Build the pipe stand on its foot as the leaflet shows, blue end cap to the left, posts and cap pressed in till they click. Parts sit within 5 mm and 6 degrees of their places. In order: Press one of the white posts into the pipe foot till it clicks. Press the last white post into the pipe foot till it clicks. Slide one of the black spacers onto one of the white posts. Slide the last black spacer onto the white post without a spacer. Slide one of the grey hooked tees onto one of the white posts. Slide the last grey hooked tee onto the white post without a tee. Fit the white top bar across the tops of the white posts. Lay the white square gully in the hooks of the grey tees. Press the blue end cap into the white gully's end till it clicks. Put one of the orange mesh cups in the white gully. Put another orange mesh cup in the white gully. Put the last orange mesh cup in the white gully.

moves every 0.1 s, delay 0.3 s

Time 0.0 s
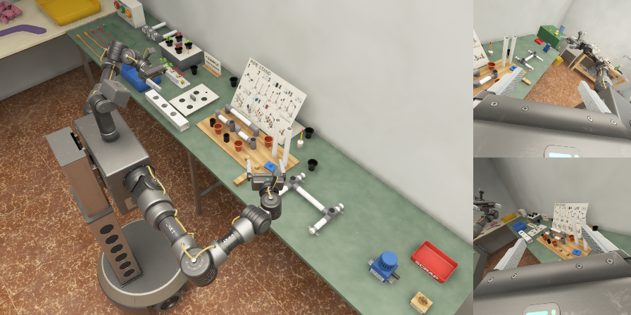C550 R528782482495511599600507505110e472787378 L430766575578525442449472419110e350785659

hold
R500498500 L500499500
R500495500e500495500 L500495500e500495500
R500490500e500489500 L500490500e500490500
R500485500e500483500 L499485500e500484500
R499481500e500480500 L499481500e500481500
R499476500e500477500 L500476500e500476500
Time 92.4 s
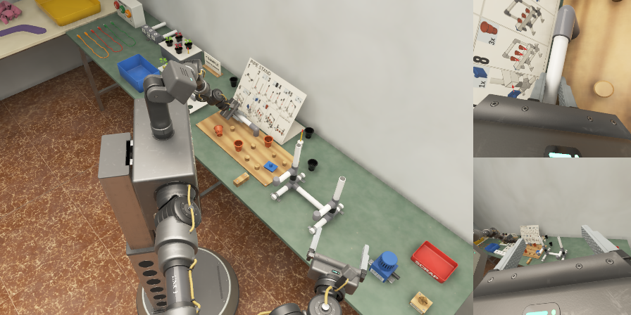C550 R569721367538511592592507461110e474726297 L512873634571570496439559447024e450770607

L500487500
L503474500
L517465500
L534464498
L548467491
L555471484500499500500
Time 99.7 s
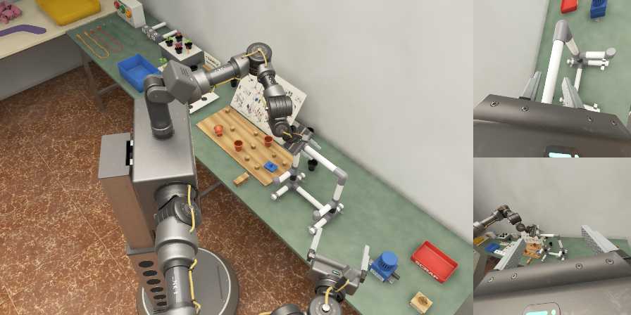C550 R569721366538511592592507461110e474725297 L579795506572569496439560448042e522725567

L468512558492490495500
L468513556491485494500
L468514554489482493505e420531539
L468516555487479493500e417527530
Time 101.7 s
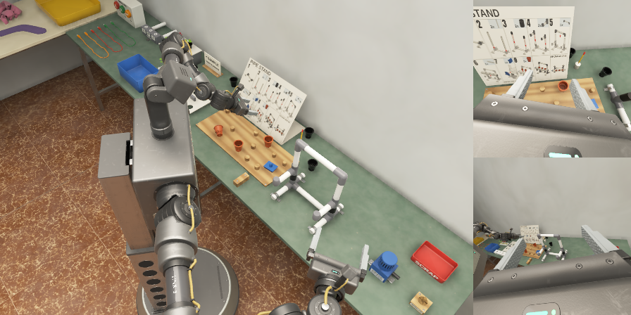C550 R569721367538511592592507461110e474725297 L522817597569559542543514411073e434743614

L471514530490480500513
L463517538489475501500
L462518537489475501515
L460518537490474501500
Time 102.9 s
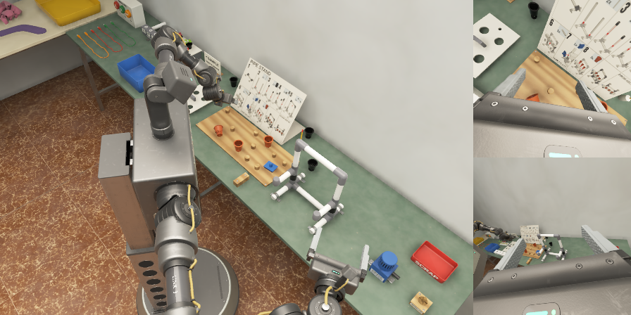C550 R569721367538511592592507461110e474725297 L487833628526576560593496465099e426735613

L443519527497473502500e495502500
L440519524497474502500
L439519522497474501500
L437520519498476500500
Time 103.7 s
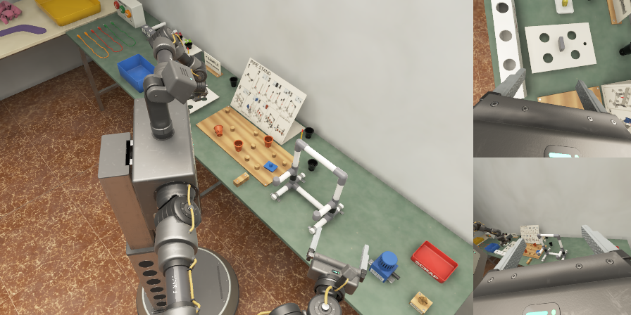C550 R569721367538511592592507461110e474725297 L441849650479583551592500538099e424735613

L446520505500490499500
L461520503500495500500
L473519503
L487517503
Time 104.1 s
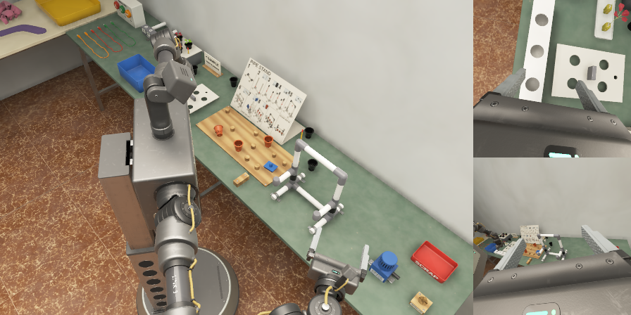C550 R569721367538511592592507461110e474725297 L416857655468585542579500561099e425738613

L494513503
L499507502
hold
hold
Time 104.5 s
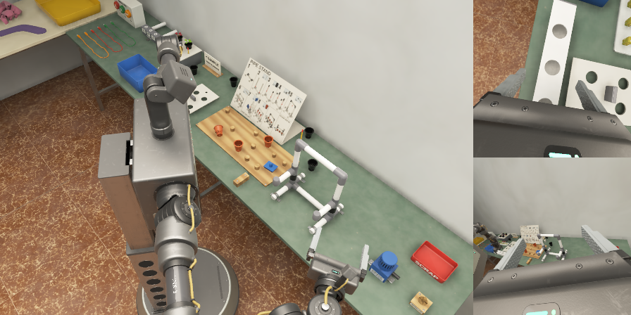C550 R569721367538511592592507461110e474725297 L403865657466585541577500564099e429746613

hold
L498507503500500500477
L494515506
L492522509
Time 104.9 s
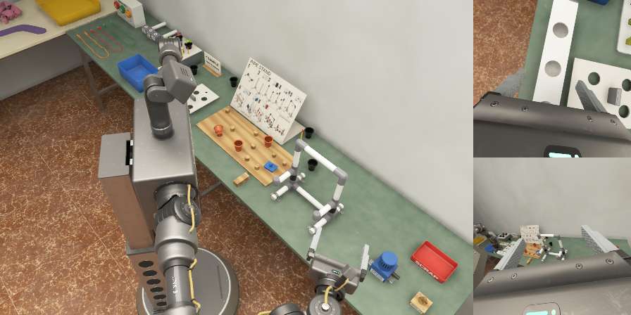C550 R569721367538511592592507461110e474725297 L403867657466585541577500564099e429746613

L490524510
L491521509
L493516506
L497508503
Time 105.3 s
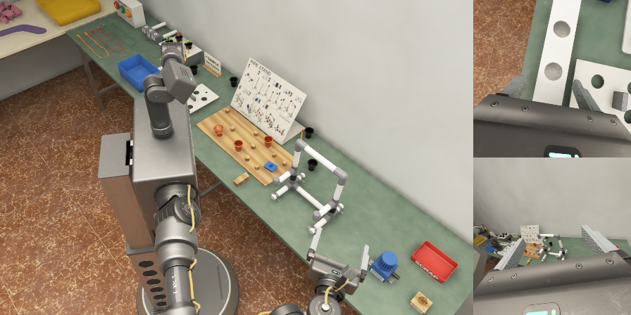C550 R569721367538511592592507461110e474725297 L401872659466585541577500564077e432753612

L499503501
hold
L500500500500500500474
hold
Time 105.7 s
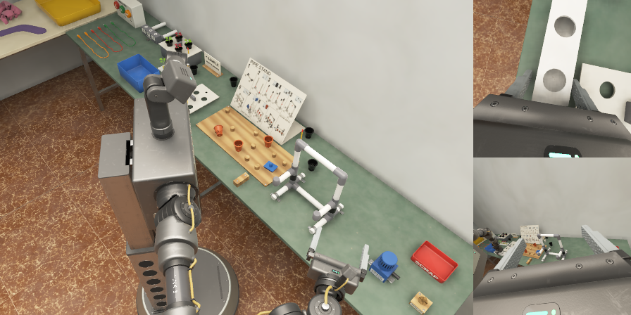C550 R569720367538511592592507461110e474725297 L398879662466585541577500564076e434763610

hold
hold
hold
hold
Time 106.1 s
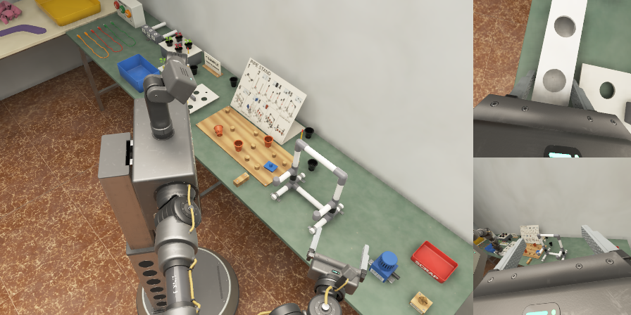C550 R569721367538511592592507461110e474725297 L398879662466585541577500564059e434763610

L502489497
L506478492500500500490
L517473481500505500500
L531476466499511499500
L540479456499517499500
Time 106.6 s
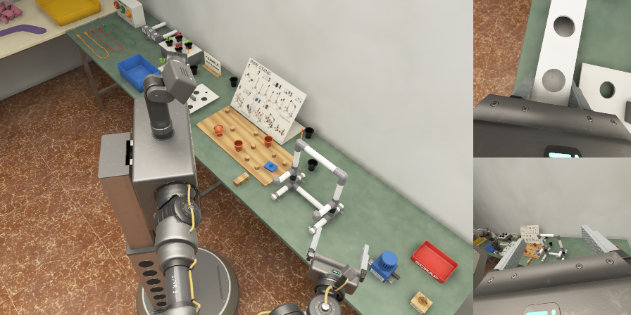C550 R569721367538511592592507461110e474725297 L399878662466585541577500564058e434761610

L544481454499521498500
L545484454499524498500
L546485455498526498500
L544487458498526498500
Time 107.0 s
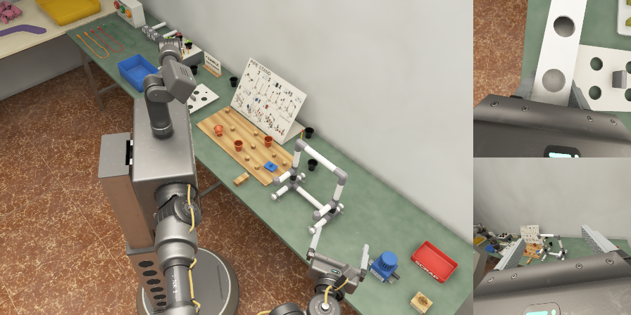C550 R569720367538511592592507461110e474725297 L409868650472585545585500553058e429745613

L542487459498527497500
L540488460499527497500
L539488462499527497500
L538489464499527496500
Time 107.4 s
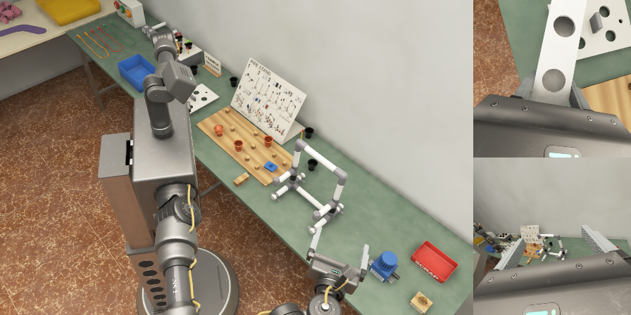C550 R569720367538511592592507461110e474725297 L427862632491586549598498520058e424738613

L538489465499527496500
L536490465499527496500
L536490465500526496500
L536490465500527496500
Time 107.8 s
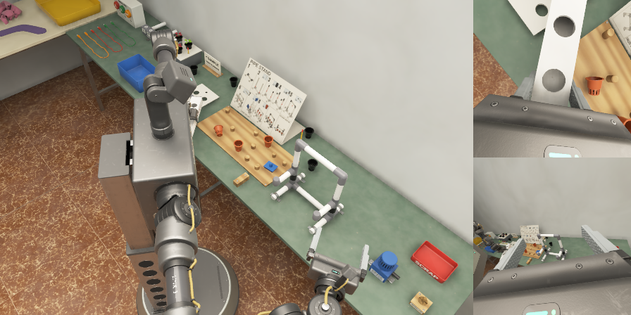C550 R569721367538511592592507461110e474725297 L443857616514587547598494482058e423737613

L537490465500527496500
L536490466500527496500
L535490466501527496500
L535489466501527496500
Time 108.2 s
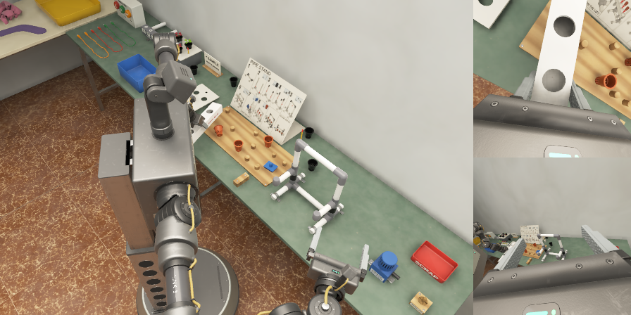C550 R569721367538511592592507461110e474725297 L458853601534586537584490447058e425740613

L535489465501526496500
L535489465501526496500
L535489465501526496500
L534489465502527496500
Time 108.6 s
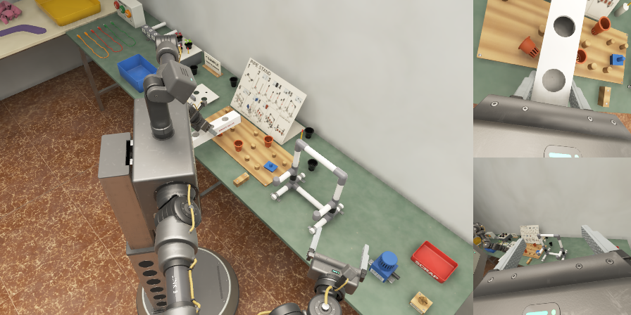C550 R569721367538511592592507461110e474725297 L472849587550584522557487419058e427743613

L534489465502527496500
L535489464502526497500
L537489463503526497500
L538488462503526497500
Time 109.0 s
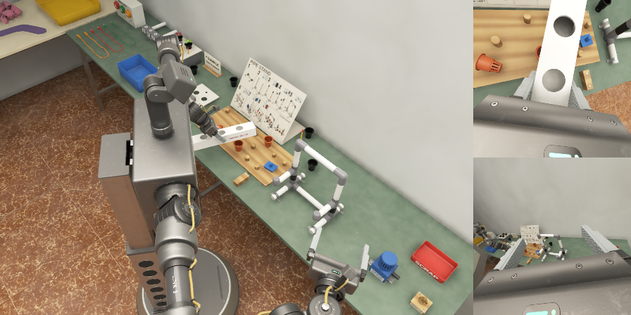C550 R569721367538511592592507461110e474725297 L487845573559581502522487403058e429744613

L538488462503527498500
L540488460503527498500e534513499
L541488459504526499500e544514498
L544487457504526499500e555514494
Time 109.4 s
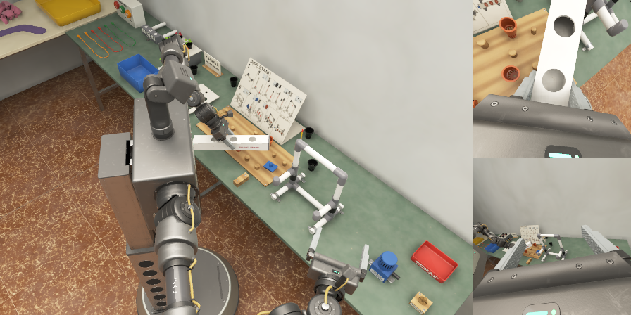C550 R569721367538511592592507461110e474725297 L501841558559579483484491402058e434747613

L545488456504525500500e563512490
L547488456504523500500
L547488457504520501500
L548488457503515501500
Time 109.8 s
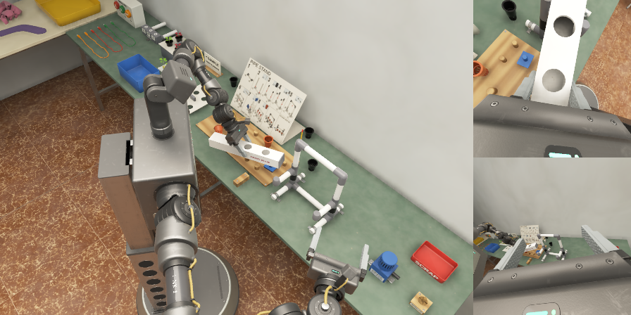C550 R569720367538511592592507461110e474725297 L518837541551579466448496414058e451752612

L548489458503509501500
L548491459503504501500e564497464
L549491459502501501500e560495460
L550492459502500501500
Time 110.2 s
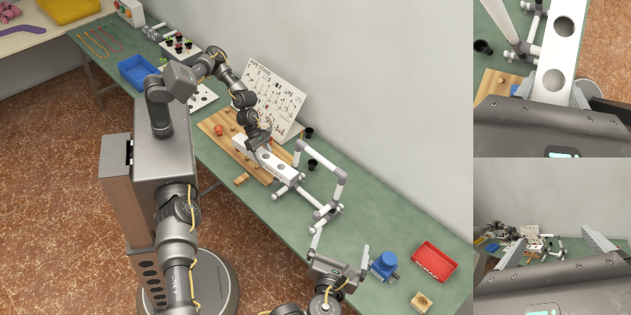C550 R569721367538511592592507461110e474725297 L538832523538582457426499433058e480755603

L550494460502499501500
L548498463
L543503466
L532510476
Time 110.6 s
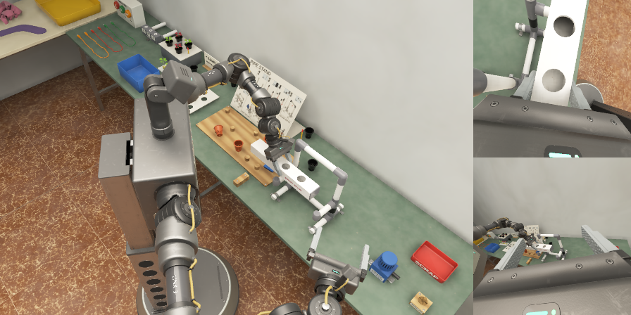C550 R569721367538511592592507461110e474725297 L558829506535584458424500435058e504754587

L520514486
L509515495
L502512499500500500500
L499507501
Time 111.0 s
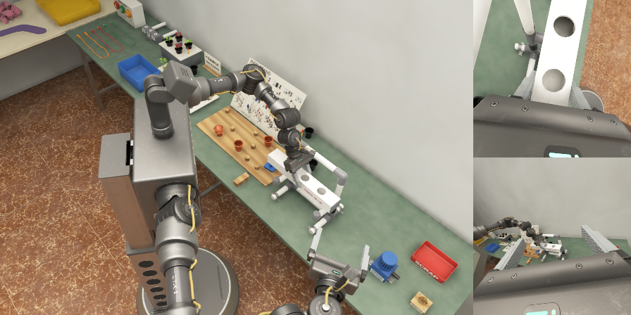C550 R569721367538511592592507461110e474725297 L575831492535585460424500435058e518755570

hold
hold
hold
hold
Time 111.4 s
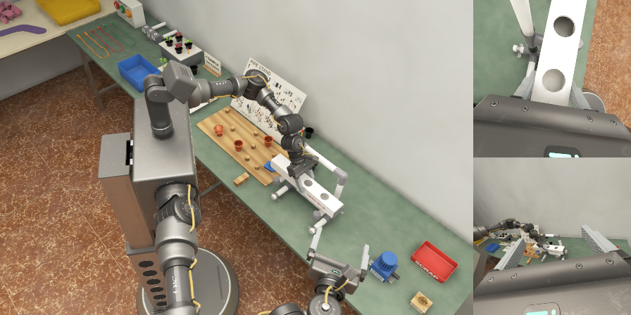C550 R569721367538511592592507461110e474725297 L577836490535585460424500435058e520758567

L499505501
L499510500500499500500
L499513500
L500511500
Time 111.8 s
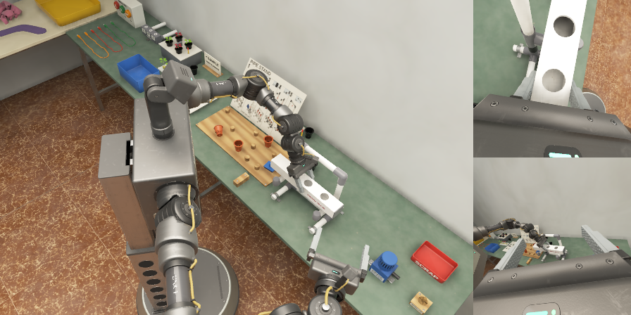C550 R569721367538511592592507461110e474725297 L577836490535585460424500435058e519759567

L500510500
L499508500
L499506500
L499505500
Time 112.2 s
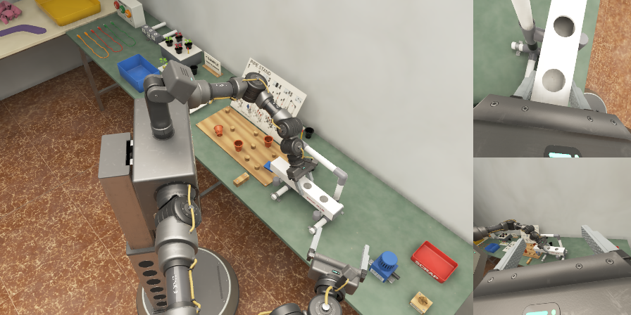C550 R569721367538511592592507461110e474725297 L577841490535585460425500434058e519762566

hold
hold
L500500501
hold
